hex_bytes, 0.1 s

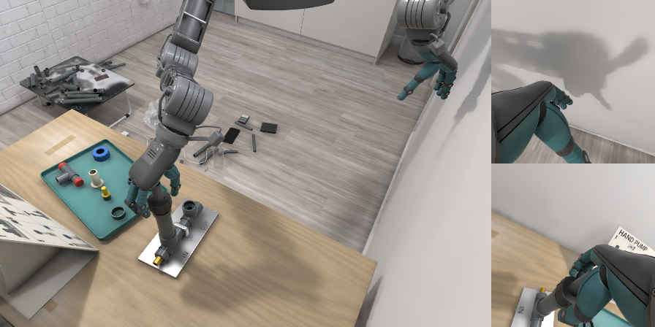R -155 570 444, -1 100 1, -71 0 -70, 59, tips 15 10 125, 24 83 125, 6 84 125, -10 40 61. L 449 450 695, -6 100 1, -97 -6 -23, 96, tips 15 12 123, 21 -106 124, 4 -106 125, -13 -107 122. Base. Camera 766, 3 71 70, 100 -5 0

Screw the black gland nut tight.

8088018027FE80556660E800800800800800800800800800800800800800800800800800800000800800800800800800800800800800800800800800800
